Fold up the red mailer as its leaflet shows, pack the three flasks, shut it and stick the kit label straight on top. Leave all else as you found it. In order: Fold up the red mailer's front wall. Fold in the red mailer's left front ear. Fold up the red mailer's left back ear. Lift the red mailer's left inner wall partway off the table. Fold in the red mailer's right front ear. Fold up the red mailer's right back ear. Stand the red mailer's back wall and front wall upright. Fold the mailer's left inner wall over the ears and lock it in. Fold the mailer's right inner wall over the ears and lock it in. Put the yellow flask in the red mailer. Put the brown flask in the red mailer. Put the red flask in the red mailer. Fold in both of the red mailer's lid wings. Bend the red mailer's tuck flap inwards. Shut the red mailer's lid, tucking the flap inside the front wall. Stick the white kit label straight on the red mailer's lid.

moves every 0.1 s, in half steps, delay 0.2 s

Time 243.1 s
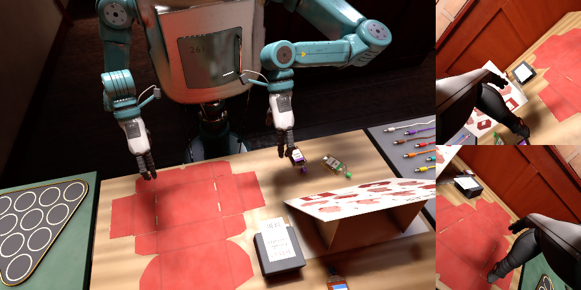C555 R443646338500600500524500403096t515488623i521606624m504606625e402645402 L535640350500600500476500597096t515512623i521394624m504394625e597601400

hold
B500496500
B501485499
B502471497
B503458496
B504448495
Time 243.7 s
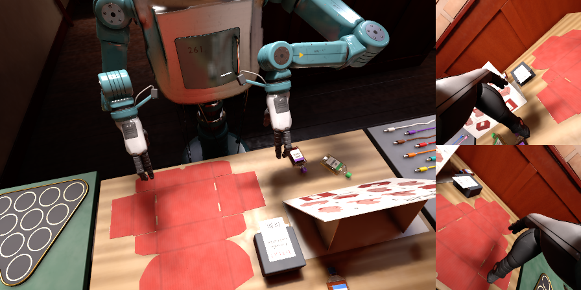C555 R437645336500600500523500403096t515488623i521606624m504606625e395645400 L529640348500600500476500597096t515512623i521394624m504394625e591601398

B505442494
B505441494
B504444495
B503451496
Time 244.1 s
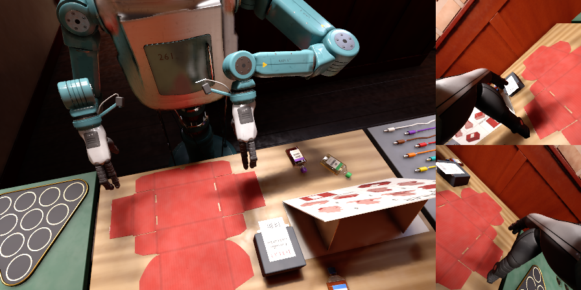C555 R411646329500600500522500402096t515488623i521606624m504606625e371645394 L503640339500600500478500598096t515512623i521394624m504394625e567601388

B503460496
B502473497
B501487499
hold
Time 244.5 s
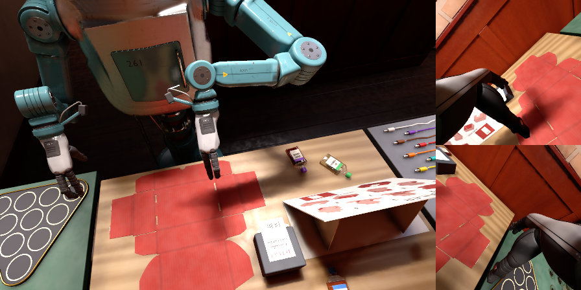C555 R392646324500600500521500402096t515488623i521606624m504606625e353645390 L484640333500600500479500598096t515512623i521394624m504394625e549601382

hold
hold
hold
hold
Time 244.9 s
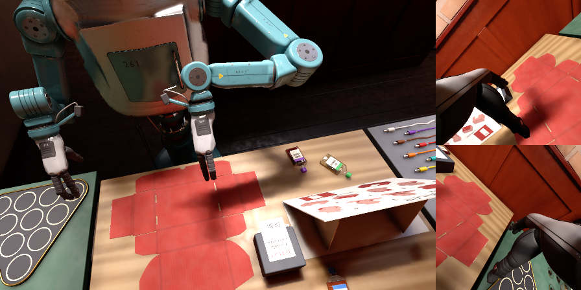C555 R392646324500600500521500402096t515488623i521606624m504606625e353645390 L484640333500600500479500598096t515512623i521394624m504394625e548601382

hold
hold
R500508500e497506499 L500508500e495528503
R500524500e493520497 L499524498e486570508
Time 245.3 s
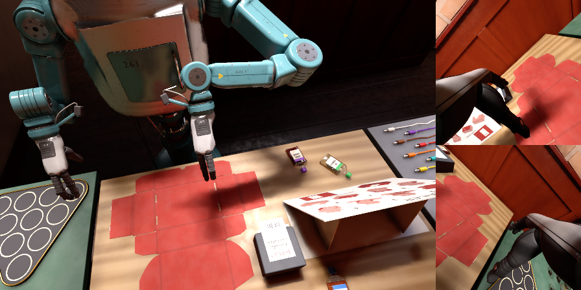C555 R392646324500600500521500402096t515488623i521606624m504606625e353645390 L484640333500600500479500598096t515512623i521394624m504394625e548601381

R501540497e490534495 L499540498e480604510
R500554496503500501500e488540496 L500550500e477612512
R500562496504500500500e490542499 L500552500e476608515
R501560497505500501500e497542499 L500546500500500500500e472602512
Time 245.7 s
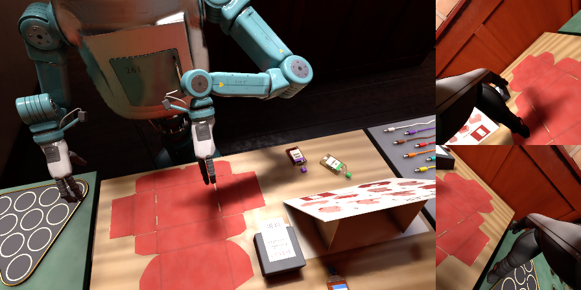C555 R392655324500600501521501402096t515488623i521606624m504606625e351651389 L484649333500600500479500598096t515512623i521394624m504394625e545620384

R501546497e500542493 L500534500e469594507
R501524497e503532489 L500516500e467574504
Le476542503
hold
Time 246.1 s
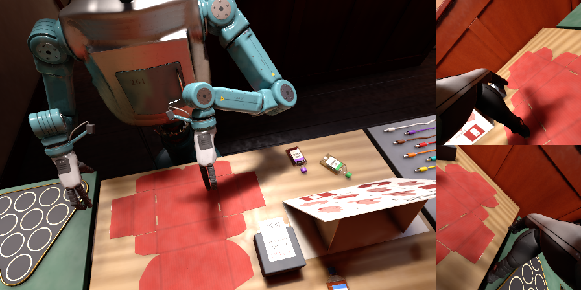C555 R392664323499600503521503402096t515488623i521606624m504606625e350660388 L484655333500600500479500598096t515512623i521394624m504394625e538639386

R501500502
L500502500
hold
Lm500503500
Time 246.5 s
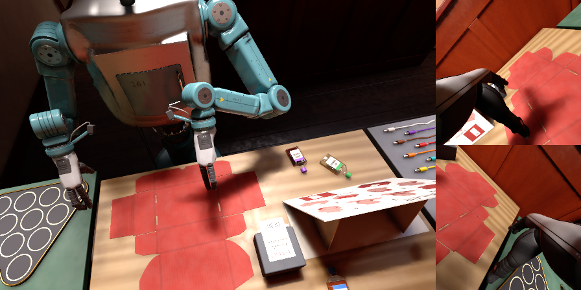C555 R392663323499600503521503402096t515488623i521606624m504606625e351660388 L484655333500600500479500598096t515512623i521394624m504394625e537641386

Li498500500m500520498
Li496500500m500547483
Li495500500m502556459
Lm502540454
Li498500500m502516466
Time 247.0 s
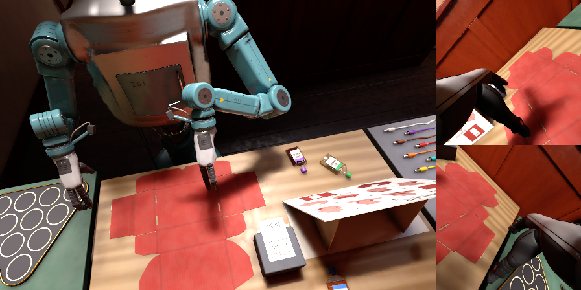C555 R392664323499600503521503402096t515488623i521606624m504606625e351660388 L484655333500600500479500598085t515512623i518395624m504429617e537641386

hold
hold
hold
Rm500497500
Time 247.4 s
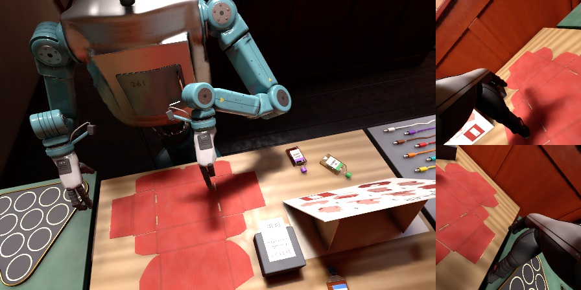C555 R392664323499600503521503402096t515488623i521606624m504606625e351660388 L484655333500600500479500598072t515512623i516395624m506456575e537641386

Ri498500500m500480498
Ri496500500m500453483
Ri495500500m502444459
Rm502460454
Ri498500500m502484466
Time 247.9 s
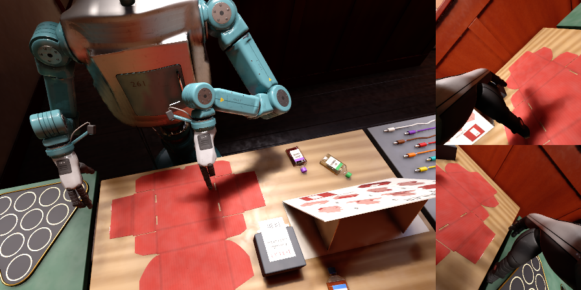C555 R392664323499600503521503402086t515488623i518605624m504571617e351660388 L484655333500600500479500598072t515512623i516395624m506456574e537641386

hold
hold
R540510497500478500500 L478528525496508500500t500499500i500501500
R582522492499458498500 L457556549490518499500t500494502i500506502
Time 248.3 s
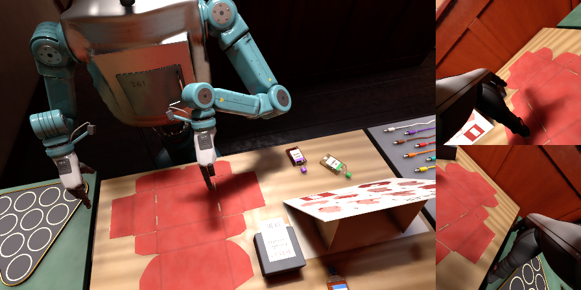C555 R392664323499600503521503402072t515488623i516605624m506544575e351660388 L484655333500600500479500598072t515512623i516395624m506456574e537641386

R599532489499450498500 L451572558490522499500t500489501i500511501
R599540489499450498500 L452574555491520501500t500486500i499515499
R597546490499450498500 L451576553491520501500t500488498i500512496
R595548491499450498500 L454576551491520501500t500491493i500510489
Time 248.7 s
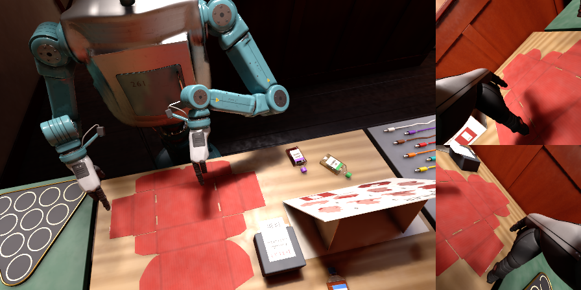C555 R408669322499600503547503412072t515488623i516605624m506544575e355660382 L476666342500600494491506599059t515504625i516404626m506456574e537648396

R595548491499450498500 L457578549493518500500t500490487i501510484e500518547
R594548490498450497500 L459582548493518500500t501488489i500507494e499514540
R594550490500450496500 L458584547493518500500t500486497i501511498m500500498
R593552491498452497500 L463578543494516501500t500498495i500501496m500501500
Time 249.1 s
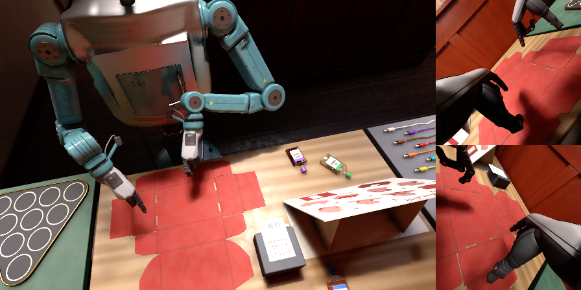C555 R431680320498600501579502438072t515488623i516605624m506544575e362660375 L465685354499599487507513599034t516487613i516421611m506456574e536652406

R590556490499454498500 L477548528496510500500t499497497i500504498m500500499
R581556491499458498500 L492516510498504501500t500489494i501509496m500500497
R551538495499474498500 Lt500502498i500497500m500500501
R518514499499490498500 Lt501496497i501504495m500500499
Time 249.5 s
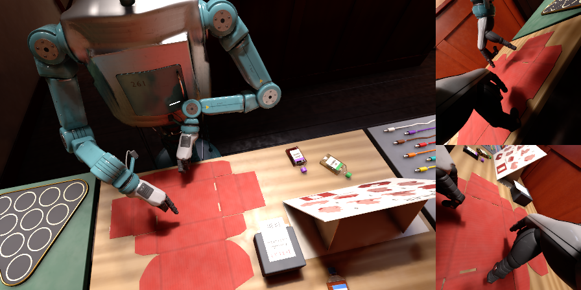C555 R448690318499600501593502464072t515488623i516605624m506544575e373658367 L460696360498599484514516598026t516482610i516425610m506456574e535654412

L500500500t500508498i499492498m500500502
Lt500505499
hold
hold
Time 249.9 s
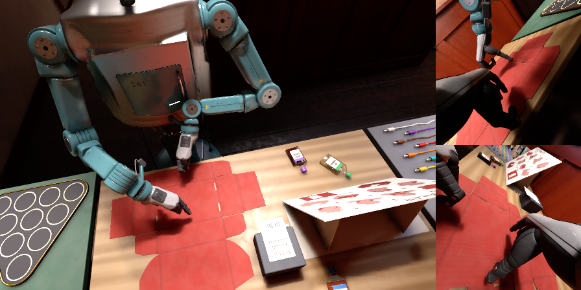C555 R452693317499600500596501472072t515488623i516605624m506544575e374658366 L460696360498599484515516598027t516482607i516424607m506456574e535654412

Lt500501500
hold
R500504500
R500526500 L500510500
R500548500 L500518500
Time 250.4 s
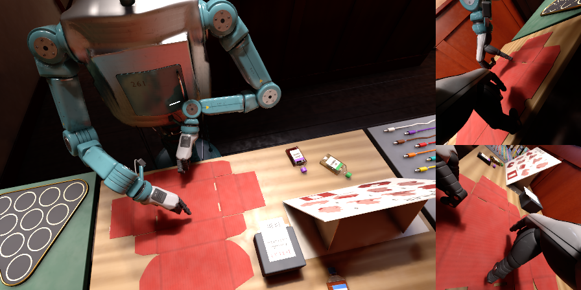C555 R452693317499600500596501472072t515488623i516605624m506544575e374658366 L460696360498599484515516598030t516484607i516422607m506456574e535654412

R498550501
R498540501
R500522500
R494520501 L500502500
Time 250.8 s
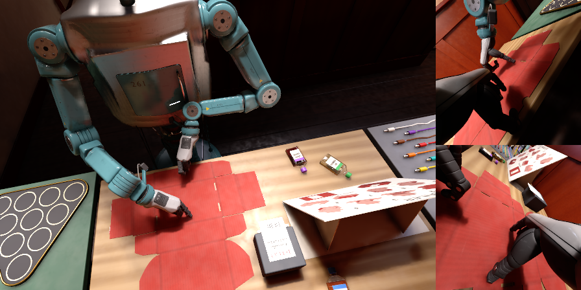C555 R452701317500600500596500472074t515486623i516605624m506544575e374659368 L460698360498599484515516598030t516484607i516422607m506456574e535654413

R477520497i500501500
R459520494t500503501
R448520492 L499500498
R448520492 L499502498
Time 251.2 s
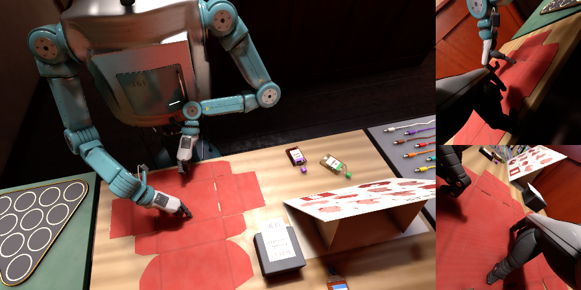C555 R451701317500600500596500472073t517488623i516607623m506544575e372659368 L460698360498599484514516598030t516484607i516422607m506456574e535655413

R470524497t498500500i499498501 L499516498
R494526501 L499528498
Rt497500500i499497501 L499522498
Rt497501500
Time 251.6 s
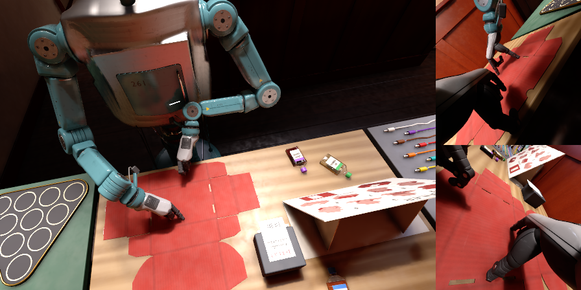C555 R445701315499600500596500472073t517488623i515608623m506544575e369658368 L460700360498599484515516598030t516484607i516422607m506456574e535655413

R495526503i500498501
Ri500498501
Rt498503501
Rt498504501
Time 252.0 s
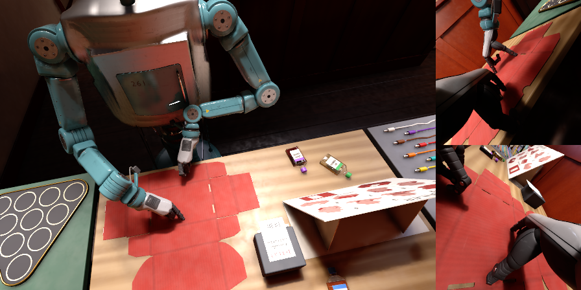C555 R445701316501600499596499472074t515485622i514605624m506544575e369658368 L459702360498599484515516598030t516484607i516422607m506456574e535655414

Ri501499501 L502500496
Rt498505502
Rt498506502
Ri502499501 L501500497
Ri502500500
Rt498507502
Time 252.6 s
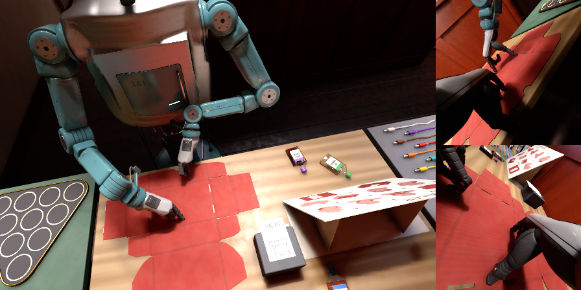C555 R445701316501600499596499472074t515486622i514605624m506544575e369658368 L460702360498599484515516598030t516484607i516422607m506456574e535655414

L505506497e504496495
Rt498507502 L514518496e511492498
Rt498507502 L516520492
L511510487
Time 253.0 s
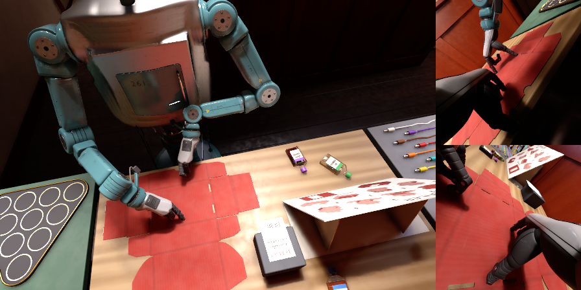C555 R445701316500600499596499471074t515486623i515606623m506544575e369658368 L460703360498599484515516598030t516484607i516422607m506456574e536654413

Rt498507502i502498501 L507506484
Rt498508502 L503506486
Ri502497501 L503498489491500501500t499500500
L504488491476500503500
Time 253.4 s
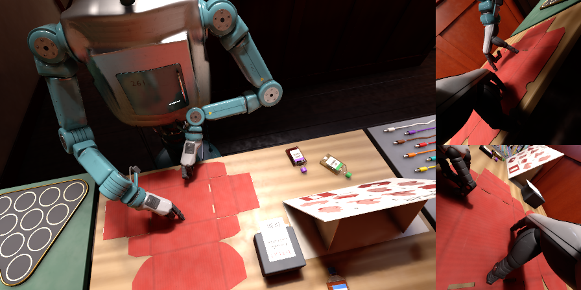C555 R445701316500600499596500471074t515487623i515606623m506544575e369658368 L462704358498599485515516598031t517485607i516422607m506456574e537653412

L504476491465500505500
L503464489464500506500t498498499
Ri502496501 L503458486464500506500
Rt498508502i503494502 L504456484462500507500t498496498e509496515
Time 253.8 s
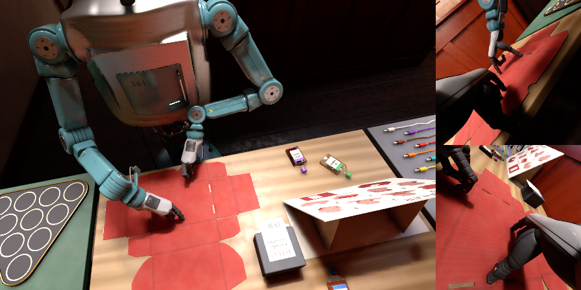C555 R445701315500600499596500471074t515487623i515607623m506544575e369658368 L463700357495594466514535593033t517487608i516422607m506456574e538653418

Ri503492502 L503462486464500506500t500499499e509496511
Rt498509502i503490503 L504466484465500505500e505498509
Ri503488504 L506472482468500505500t501501500e504498507
Ri503486504 L505476478473500505500
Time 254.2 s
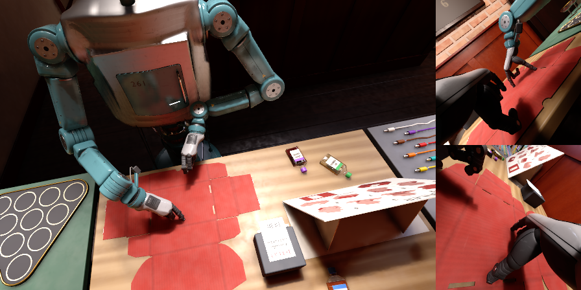C555 R445701315500600499596500471074t515487623i515607622m506544575e369658368 L463690353492581442512559580030t515484607i516422607m506456574e540653421

Ri503484505 L506484471485500502500
Rt498511502i503484504 L506496464500500500500
L507506458515504498500
Ri503485504 L506506459525514494500
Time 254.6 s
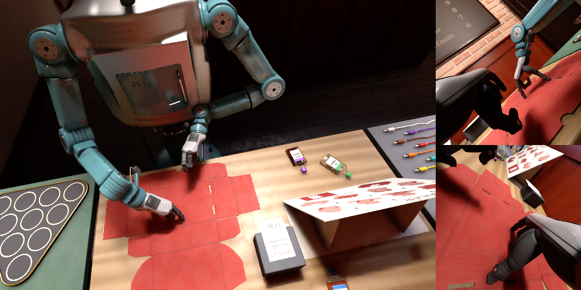C555 R445701315501600499596499471074t515486622i515605623m506544575e369659368 L464686348490573433511568572030t516484607i516422607m506456574e540652419

Rt497509502 L504504456529522494500
Rt497507501 L503504451531524493500
Rt497506501 L503510447528524492500e522458428
L502518450527524491500
